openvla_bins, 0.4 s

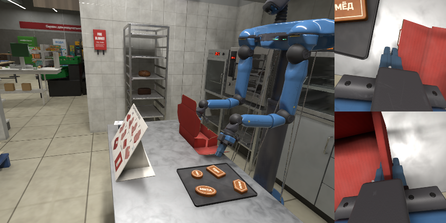R 170 142 1507, -48 87 13, -30 -30 91, 13. L 297 249 1127, -46 89 -1, -32 -16 93, 4. Base. Camera 1398, 4 -95 -30

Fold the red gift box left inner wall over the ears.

128 128 128 128 128 128 0 125 102 135 147 128 134 100 128 128 128
